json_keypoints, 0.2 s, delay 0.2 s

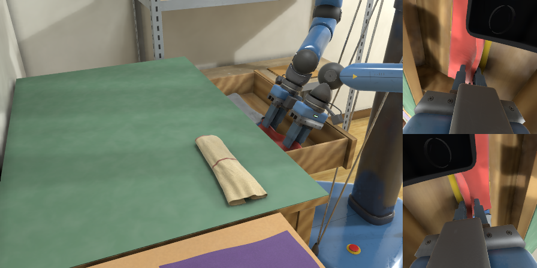R 340 -72 726, 47 -1 -88, 88 -1 47, 22. L 342 57 727, 47 -1 -88, -88 1 -47, 22. Base. Camera 917 842 1312, -30 -81 -50, -93 36 -2
{"right": {"points": [283.8, -71.0, 832.3, 321.4, -71.8, 716.5, 358.2, -72.2, 735.9]}, "left": {"points": [285.8, 58.4, 832.8, 323.2, 57.5, 716.9, 360.2, 56.9, 736.4]}, "base": [0.0, 0.0, 0.000]}

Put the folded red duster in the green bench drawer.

{"right": {"points": [274.2, -69.9, 866.6, 306.9, -70.4, 749.0, 346.9, -70.9, 768.5]}, "left": {"points": [275.2, 59.0, 866.1, 308.1, 58.3, 748.5, 348.2, 57.6, 768.3]}, "base": [0.0, 0.2, 0.000]}
